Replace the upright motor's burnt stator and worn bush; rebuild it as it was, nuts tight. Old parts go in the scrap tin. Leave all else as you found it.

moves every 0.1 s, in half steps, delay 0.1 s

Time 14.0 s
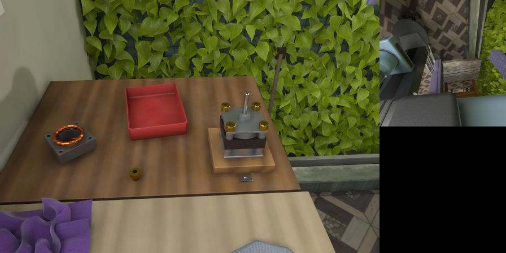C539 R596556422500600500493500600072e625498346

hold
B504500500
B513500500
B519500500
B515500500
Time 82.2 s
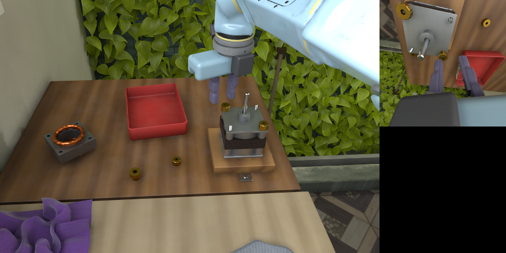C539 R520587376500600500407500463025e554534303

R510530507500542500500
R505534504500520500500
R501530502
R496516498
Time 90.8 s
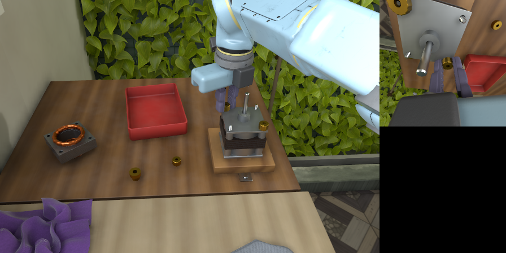C539 R520594378500600500416500445015e552537304

R495500504500388500500
R492500503500380500500
R493500500498380501500
R492500499498382501500
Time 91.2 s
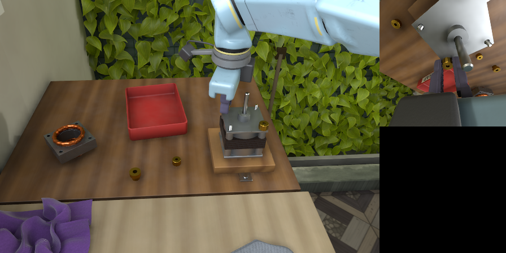C539 R519594379500600500483500401015e559527310

R492500496497382500500
R494500495499382498500
R494500495500382500500
R494500492498382501500
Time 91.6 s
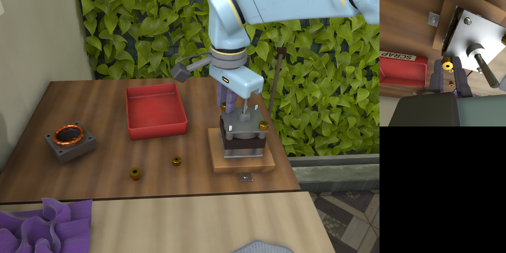C539 R518594379500600500566500425015e566519318

R496500491497382500500
R497500490499382498500
R500500490500382500500
R503500490500382500500e524486522
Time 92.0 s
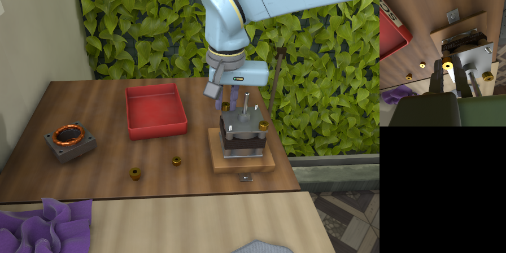C539 R517594377500600500600500504015e572515324

R504500489498382501500e523488520
R506500491498384501500
R507500492500384500500
R508500494500386500500
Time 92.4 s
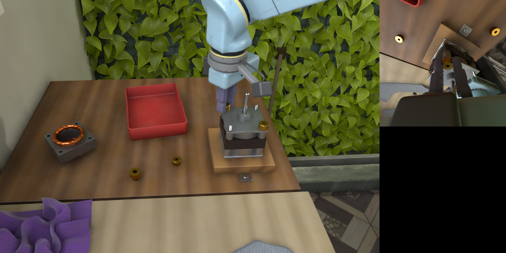C539 R517594376500600500560500580015e577512329

R509500496499388498500
R510500497499386498500
R509500498500388500500
R508500501498390501500
